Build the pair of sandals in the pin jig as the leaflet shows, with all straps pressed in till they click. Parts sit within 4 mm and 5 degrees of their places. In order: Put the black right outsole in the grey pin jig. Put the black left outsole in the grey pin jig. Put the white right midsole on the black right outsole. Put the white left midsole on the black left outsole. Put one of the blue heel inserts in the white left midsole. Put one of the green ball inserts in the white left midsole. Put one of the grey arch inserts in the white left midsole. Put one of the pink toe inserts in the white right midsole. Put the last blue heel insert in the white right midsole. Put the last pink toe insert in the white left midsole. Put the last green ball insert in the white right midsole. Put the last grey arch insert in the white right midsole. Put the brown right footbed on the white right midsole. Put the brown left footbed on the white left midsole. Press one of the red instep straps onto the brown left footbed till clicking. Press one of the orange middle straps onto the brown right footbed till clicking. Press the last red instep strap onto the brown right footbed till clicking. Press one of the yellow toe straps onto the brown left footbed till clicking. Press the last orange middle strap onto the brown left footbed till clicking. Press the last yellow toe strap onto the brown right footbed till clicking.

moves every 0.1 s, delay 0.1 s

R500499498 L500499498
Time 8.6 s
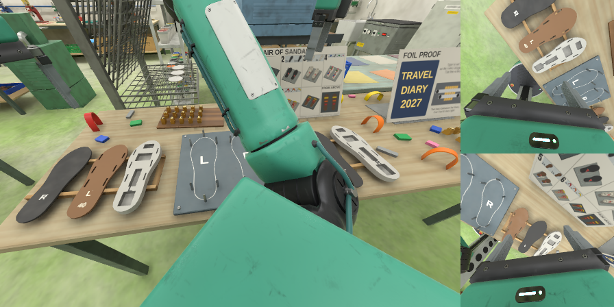C546 R563530387500600500558500581110e483494344 L416536307500600500557500582110e389497219 E445545

R500498499 L500498499
R500495499e499497501 L500495499e500497502
R501490499e499492501 L501491499e500492501
R501486498e499488500 L501487498e499488501
R501483498e499485500 L501483498e499485501
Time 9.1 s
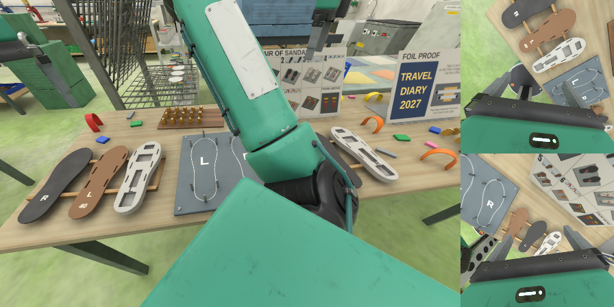C546 R563530388500600500558500581110e484494344 L416536307500600500557500582110e389496219 E445545

R500479498e499482500 L500479498e500482501
R500475498e499480500 L500475499e501480502
R500473498e500479500 L500474498e501479502
R500475499e500480500 L501475498e500479502
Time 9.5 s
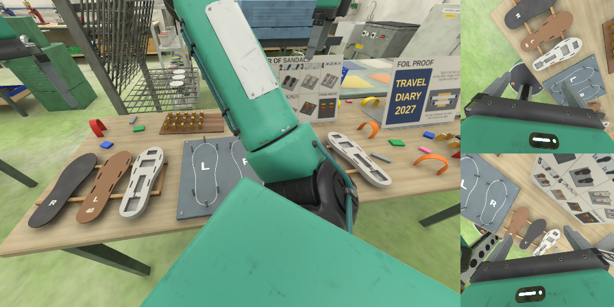C546 R563529387501600500558500581110e484493344 L416535307500600500557500582110e389496219 E445545

R500477499e499480501 L500477498e500480501
R501479498e499481501 L500479499e500481502
R501478498e499481501 L500479499e500481501
R500480498e499481501 L501480498e499481501
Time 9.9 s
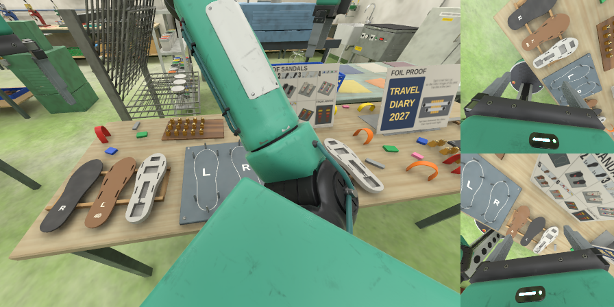C546 R563528387501600500558500581110e484493344 L416534307500600500557500582110e390496219 E445545

R500478498e498480500 L501479498e499480501
R500477498e499479500 L500477498e500479501
R500478498e499480501 L500478498e500480501
R500478499e499480501 L500478498e500480502
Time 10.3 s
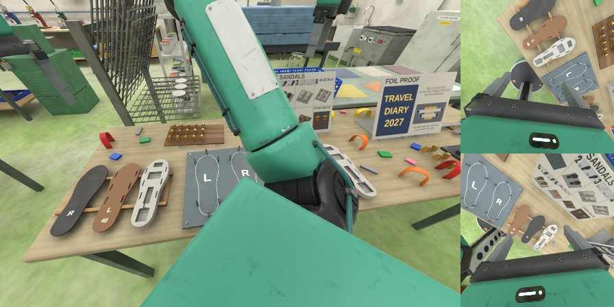C546 R563528387501600500558500581110e484493343 L416534307500600500557500582110e390496219 E445545

R500478499e499480501 L500478499e499480502
R501477498e499479501 L501477499e500479502
R501477498e499479501 L501478498e500479501
R501477498e499480500 L501477498e500480501
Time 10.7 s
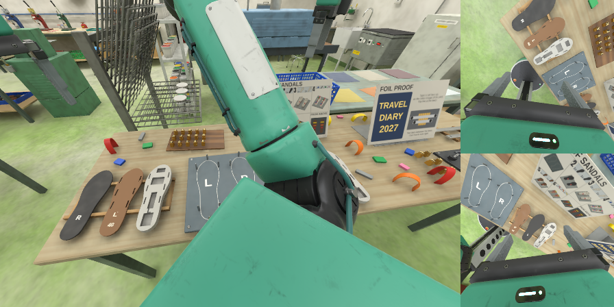C546 R563529387500600500558500581110e484493343 L416534307500600500557500582110e390496219 E445545

R500477498e499481500 L500478498e500481501
R500478498e499481501 L500479498e500481502
R500480498e498481501 L500480498e499481501
R500478499e498480501 L500478498e499480502
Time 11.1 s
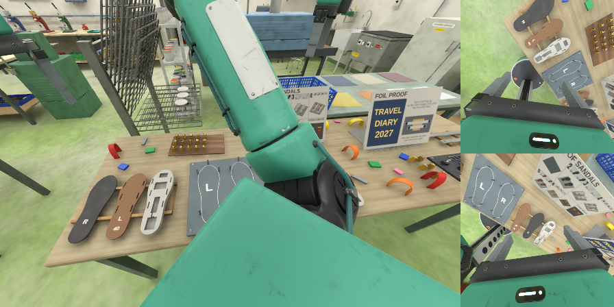C546 R563528387500600500558500581110e484493343 L416534307500600500557500582110e390496218 E445545

R500477498e499480501 L500478498e500479502
R501477498e499480500 L501478498e500480502
R501478498e499480500 L501477498e500480502
R500479498e499481501 L501478498e500481502
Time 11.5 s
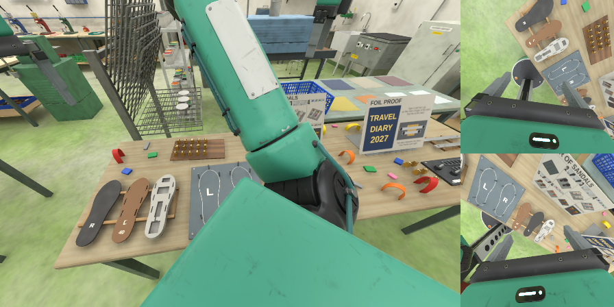C546 R563528387501600500558500581110e484493343 L416534307500600500557500582110e390496218 E445545

R500478498e498481501 L500479499e500480502
R500477498e498480501 L500478499e500479502
R500477498e499479501 L500478498e499479501
R501477498e499479500 L501477497e500479501
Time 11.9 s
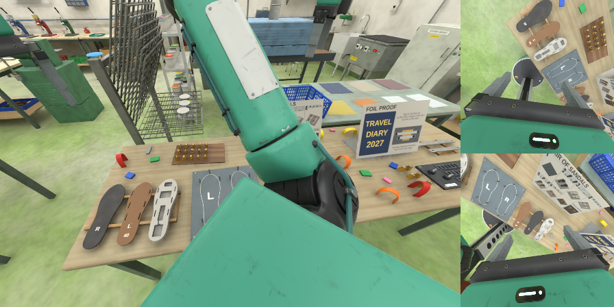C546 R563529387501600500558500581110e484493343 L416535307500600500557500582110e390496218 E445545

R501477498e499480500 L500477498e500480502
R500479498e498481501 L500479498e499481502
R500484498e497482502 L500484498e498482502
R500488499e497487501 L500489498e498486501
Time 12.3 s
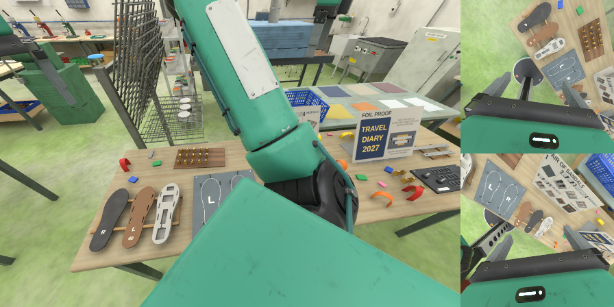C546 R563529387500600500558500581110e484493343 L416535307500600500557500582110e389496218 E445545

R500492499e498493501 L500493499e499493502
hold
hold
R501498498
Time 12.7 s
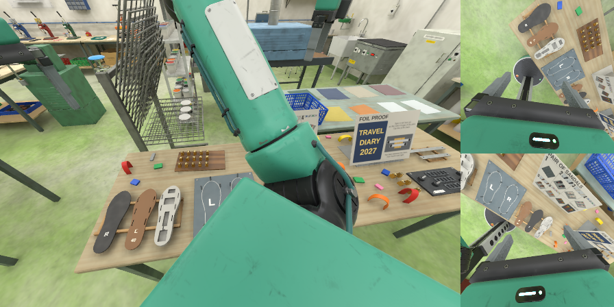C546 R563531387500600500558500581110e483494344 L416537307500600500558500582110e389497218 E445545

hold
L501498497
hold
R501498498
R502497498500501499500
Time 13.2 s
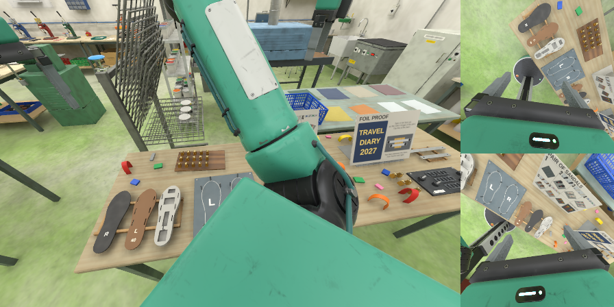C546 R563530387500600500558500581110e484494344 L416536307500600500558500582110e389497218 E445545

R505497499500502498500
R507496500501503497500e499508508
R509495500501504496500e499511511
R511493500500505495500e500513512
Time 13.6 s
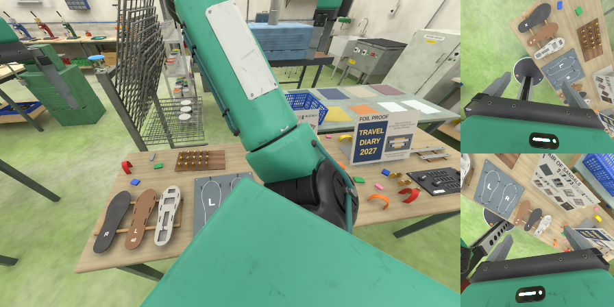C546 R565530388503600500560498580110e484495345 L416536307500600500557500582110e389497218 E445545

R513491500500506494500e501514513
R515490500500507493500e501516515
R516488500501507492500e501518517
R517486500501508490500e502521518
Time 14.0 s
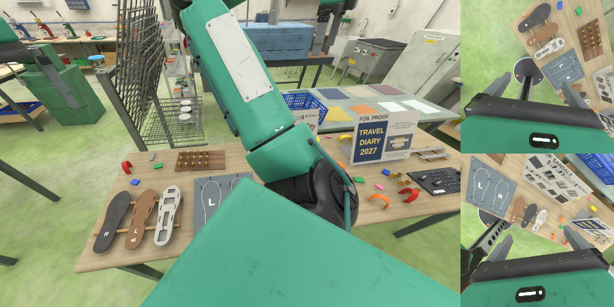C546 R570527389512599500566493574110e485500350 L416536307500600500557500582110e389497218 E445545

R517484501501509489500e503524520
R517482501500510488500e505526521
R517479501500510486500e507528522
R516477501500510484500e508531522
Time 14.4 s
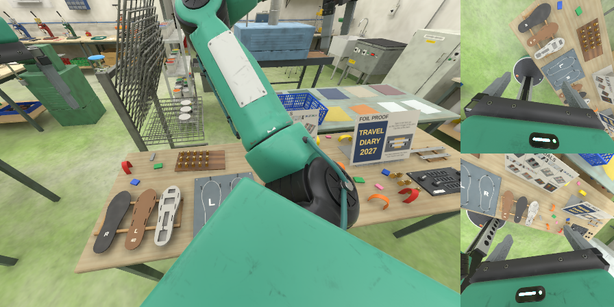C546 R577521390527596498573481565110e487509359 L416536307500600500557500582110e389497218 E445545

R514474501501510483500e509533522
R511472502501510482500e512535523
R508471502500510480500e513537522
R504469504499510478500e516539521
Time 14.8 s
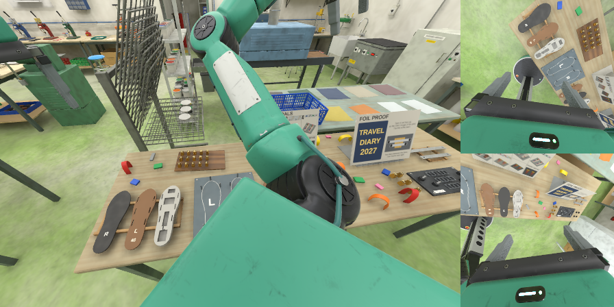C546 R582510391548587493575462554110e491522368 L416536307500600500558500582110e389497218 E445545

R499468506499511477500e521540521
R494468509499510476500e523540519
R489470511498509474500e524539517
R482471514497509472500e527541515
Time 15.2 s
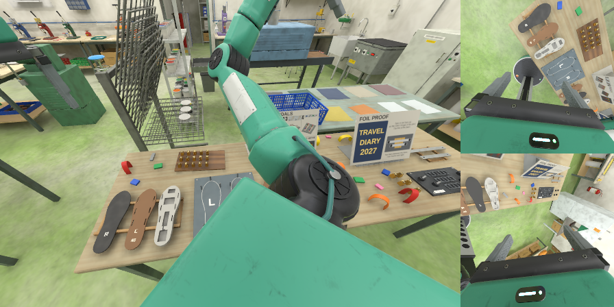C546 R582497394573567483566439544110e499538376 L416536307500600500557500582110e389497218 E445545

R477474518497509471500e532541513
R473480521496508470500e535540511
R469486525494508469500e538536509
R466493529493508468500e542534506
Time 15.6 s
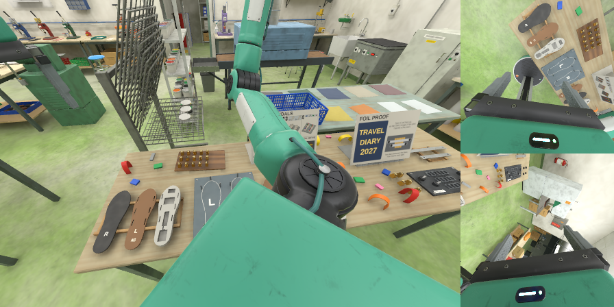C546 R572487403590530470541418540110e513554382 L416536306500600500557500582110e389496218 E445545

R464501532492507467500e544532503
R465510535491507466500e545529500
R467519537491507465500e547524497
R472529537490507465500e548520495
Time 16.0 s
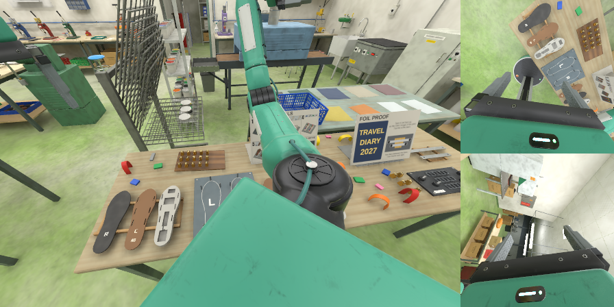C546 R557488417589481459504412548110e531568383 L416536306500600500558500582110e389496218 E445545

R479537537489508465500e548513493
R485543537487509463500e550508490
R492544534486508462500e549501489
R494541533484508462500e543497488
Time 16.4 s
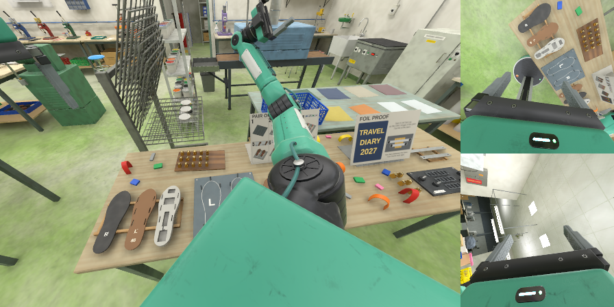C546 R546503434561433458467430563110e553574380 L416536306500600500557500582110e389496217 E445545

R492531532481508464500e535492490
R481523534478508466500e527489491
R468518536475509468500e521487493
R454521540472512468500e516488495
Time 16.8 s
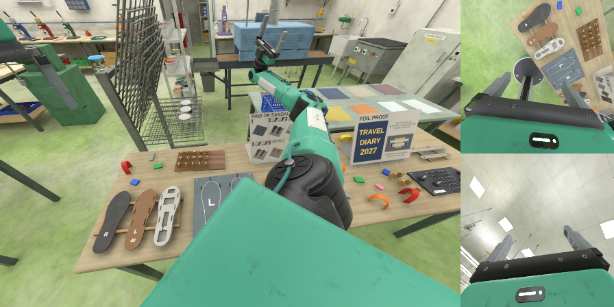C546 R541518449512403477449474582110e570571375 L416536306500600500558500582110e388497217 E445545

R445530542472514467500e512488495
R443543541473516466500e510491495
R447558538474518463500e511491496
R456571533476519461500e513491494
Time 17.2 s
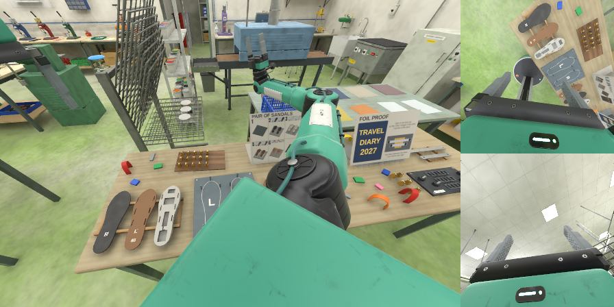C546 R521532467465408518467530590110e577565372 L416536306500600500557500582110e389497218 E445545

R466576526480520460500e512492494
R474571519486520460500e511494495
R478560513492519460500e509495496
R481546508497517460500e507495496
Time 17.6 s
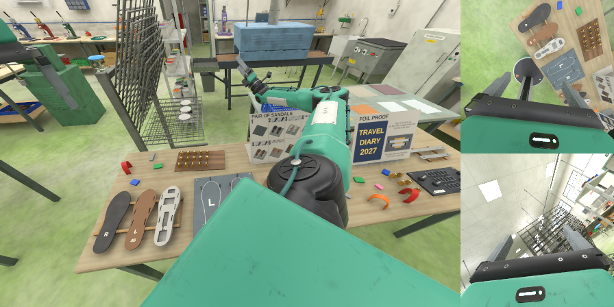C546 R507563480435448555519559578110e582562369 L416536306500600500558500582110e388497218 E445545

R483532504501514461500
R487519502504512462500
R489512500505510463500
R492508498505507465500
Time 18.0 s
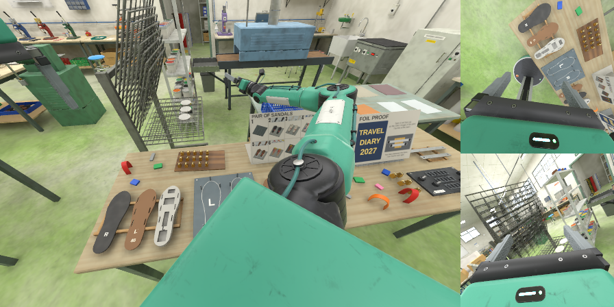C546 R500579483431487571564534569110e586559367 L416536306500600500557500582110e389497218 E445545

R494507496504504466500e502501499
R497505493503503466500e501500499
R501505491502502467500e501499499
R505504490501500469500e501498500
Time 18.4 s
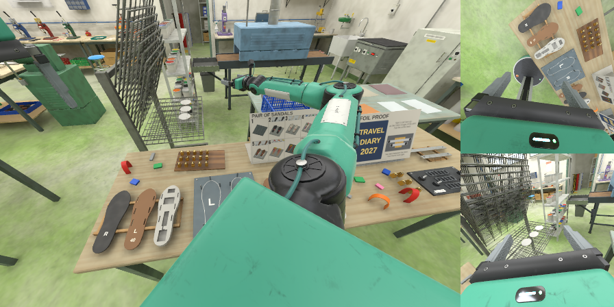C546 R498582483437517576576493565110e587558366 L416536306500600500557500582110e389496218 E445545

R508506489499498470500e499500501
R513506492497499472500e498500502
R518506495495500474500e496501503
R523506498493501477500e494501505
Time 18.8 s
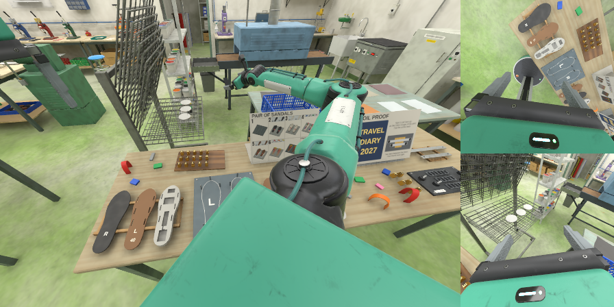C546 R501585480450542575565461565110e588557366 L416535306500600500557500582110e389496218 E445545

R527506499491502479500e492503506
R530506500488503481500e489502507
R532507500486505484500e487500508
R533505500485506486500e485500510
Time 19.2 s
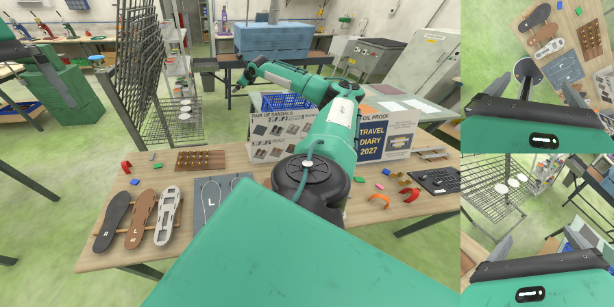C546 R512588480468565569553451570110e586557367 L416536306500600500558500582110e389496218 E445545

R532506497485506489500e484501510
R529505494484507491500e485494509 Le501501503
R527504492484507492500
R528502489482507492500
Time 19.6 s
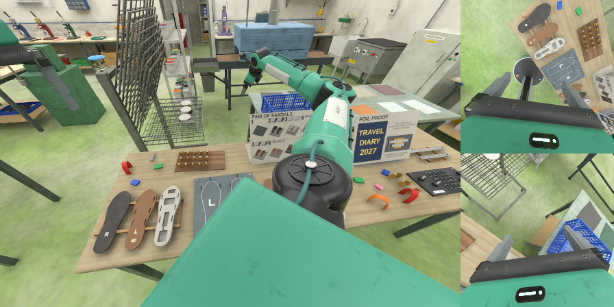C546 R524592480484581556551458575110e582558370 L416537306500600500557500582110e388497218 E445545

R531502486479507492500 L500499498
R522501485483505495500
R515502485486504497500
R512500485486503498500
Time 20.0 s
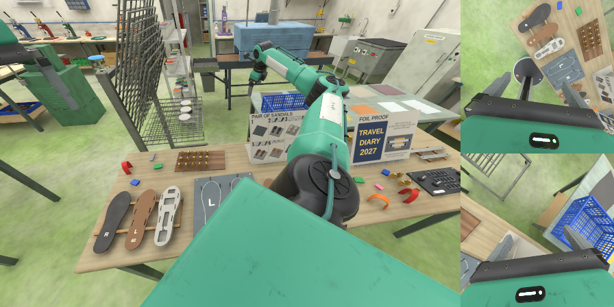C546 R535594476496594535554473579110e577555372 L416537306500600500557500582110e389497218 E445545

R510499485487502499500
R508499486488502499500
R507499486490502499500
R505499487491501499500
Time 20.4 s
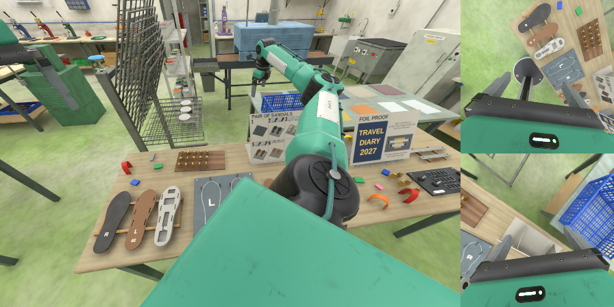C546 R539594470499599517557487581110e573554374 L416537306500600500558500582110e388497218 E445545

R505498488492501500500
R504498490493501500500
R503498491495500500500
R502498493496500500500
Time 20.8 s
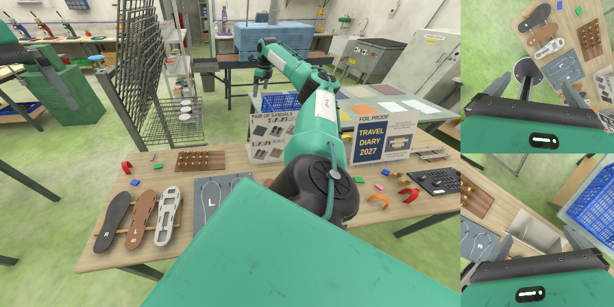C546 R541594466500600504558496581110e571554375 L416537306500600500557500582110e388497218 E445545

R501498494497500500500
hold
hold
R501499498
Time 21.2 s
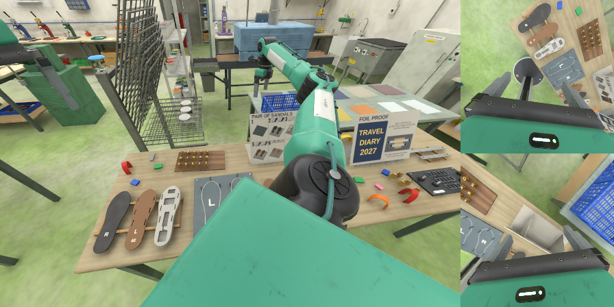C546 R541594464500600500558500582110e570553376 L416537306500600500557500582110e389497218 E445545

hold
hold
R501497496
hold
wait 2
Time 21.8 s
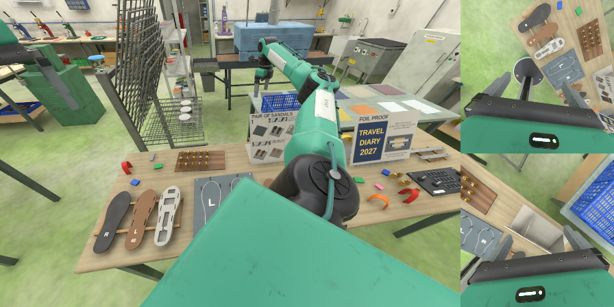C546 R542594464500600500558500581110e571554375 L416537306500600500557500582110e389497217 E445545

hold
R500490498 L500491498
R498481495500501500476 L499484496500500500476
R488479486500502500500 L495487488
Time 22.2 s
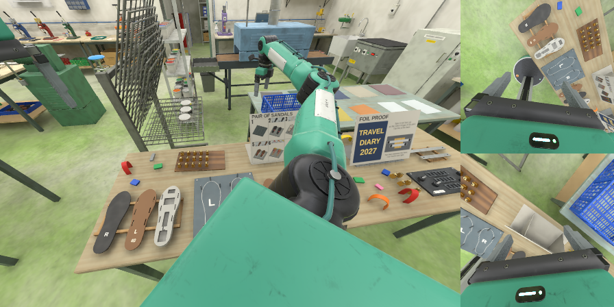C546 R542592464500600500558500581110e570553375 L416534306500600500557500582110e389496217 E445545

R476484476500503500500 L490498477
R463493466500505500500 L483514466
R453502458500506500500 L477529458e476515462
R450510454500507500500 L474540454500501500500e474520457
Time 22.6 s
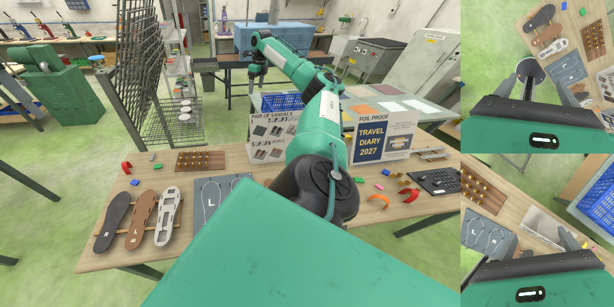C546 R530587453500600500563500578086e574554374 L410536297500600500558500582086e384497210 E445545

R449514453499507500500 L475544453e474523456
R450516454499507501500 L476545454e476525457
R450516455499507501500 L476546455e479527456
R450517455499507501500 L476546455500501500500e482529456
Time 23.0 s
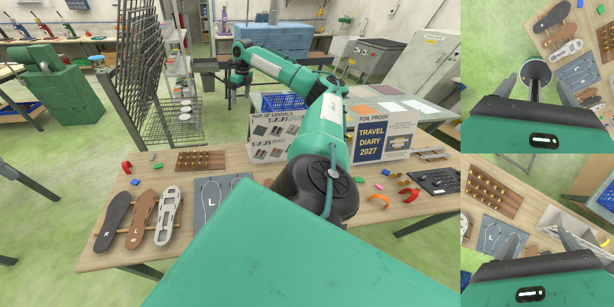C546 R509593435500600501570499571086e577555373 L400555278500600500558500581086e374506191 E445545

R449516455499507501500 L476545455e485530455
R450516455499507500500 L475545455e489531455
R451516455500507500500 L476546455e493531455
R450517455500507501500 L476546455e496532454
